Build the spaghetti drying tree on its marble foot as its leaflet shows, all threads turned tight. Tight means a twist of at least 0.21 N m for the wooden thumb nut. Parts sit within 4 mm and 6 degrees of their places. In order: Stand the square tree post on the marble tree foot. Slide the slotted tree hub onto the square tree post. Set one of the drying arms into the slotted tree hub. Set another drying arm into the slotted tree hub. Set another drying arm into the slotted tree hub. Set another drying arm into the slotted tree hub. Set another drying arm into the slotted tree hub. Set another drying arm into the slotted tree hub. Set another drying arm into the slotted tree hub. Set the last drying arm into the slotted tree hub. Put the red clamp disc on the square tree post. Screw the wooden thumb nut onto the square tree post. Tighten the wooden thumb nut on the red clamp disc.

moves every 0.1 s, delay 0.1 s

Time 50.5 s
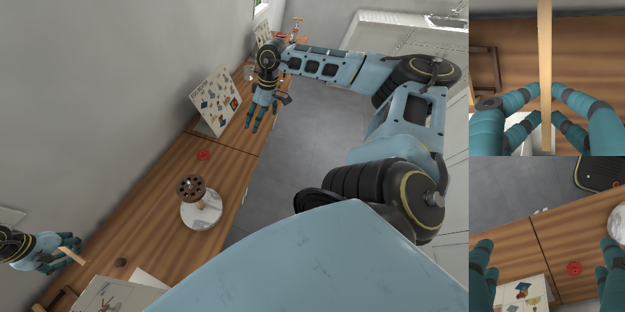C555 R525596366500600499435500424112t518434631i519567631m481566631r481434631e587539321 L374634263500600500542500591006t519510631i519488631m481488631r481511631e380550192

L536469559500499500500
L541469555
L546468551500499499500
L550468547
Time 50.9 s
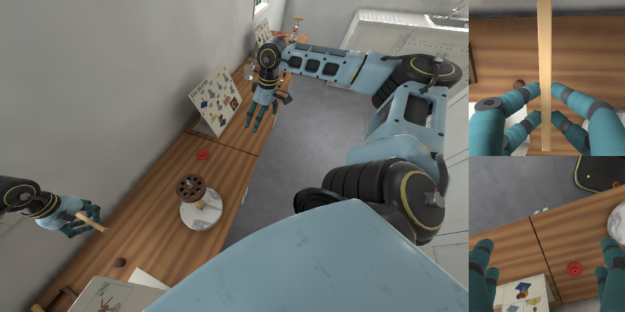C555 R525595365500600499435500424112t518434631i519567631m481566631r481434631e587538321 L387623283500600499541501591006t519510631i519488631m481488631r481511631e380546209

L554469543500499499500
L557470539
L560471535501499500500
L562471532501499500500
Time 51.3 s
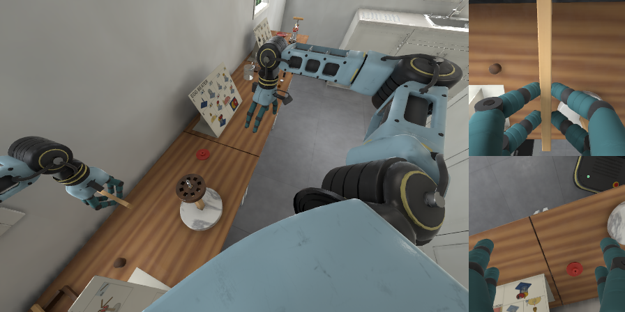C555 R525596365500600499435500424112t518434631i519567631m481566631r481434631e587538321 L406613297500600499540501591006t519510631i519488631m481488631r481511631e384543225

L563472530e524487545
L563474529
L561479528500499499500
L556487526
